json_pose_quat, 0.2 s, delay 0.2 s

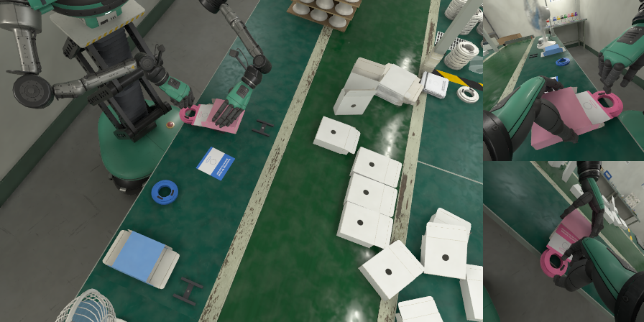R 394 9 59, 1 0 -100, 86 50 1, 23, tips 15 21 125, 15 73 125, 6 44 74, -10 40 66, -21 39 59. L 524 82 72, -36 -34 -87, -42 89 -18, 96, tips 11 14 122, 21 -103 125, 4 -109 124, -12 -111 120, -27 -107 101. Base. Camera 1061 -484 1039, -30 41 -86, 74 67 6
{"right": {"position": [0.394, 0.009, 0.059], "rotation": [0.002, 0.498, 0.867, 0.002], "gripper": 0.023, "thumb": [0.015, 0.021, 0.125], "index": [0.015, 0.073, 0.125], "middle": [0.006, 0.044, 0.074], "ring": [-0.010, 0.040, 0.066], "little": [-0.021, 0.039, 0.059]}, "left": {"position": [0.524, 0.082, 0.072], "rotation": [0.218, 0.188, -0.948, 0.138], "gripper": 0.096, "thumb": [0.011, 0.014, 0.122], "index": [0.021, -0.103, 0.125], "middle": [0.004, -0.109, 0.124], "ring": [-0.012, -0.111, 0.120], "little": [-0.027, -0.107, 0.101]}, "base": [0.000, 0.000, 0.000]}

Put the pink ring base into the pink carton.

{"right": {"position": [0.392, 0.007, 0.018], "rotation": [0.001, 0.499, 0.867, 0.001], "gripper": 0.022, "ring": [-0.010, 0.040, 0.065], "little": [-0.022, 0.039, 0.059]}, "left": {"position": [0.527, 0.086, 0.069], "rotation": [0.282, 0.216, -0.919, 0.173], "gripper": 0.092, "thumb": [0.011, 0.008, 0.124], "middle": [0.004, -0.105, 0.124], "ring": [-0.011, -0.103, 0.123], "little": [-0.027, -0.106, 0.102]}}
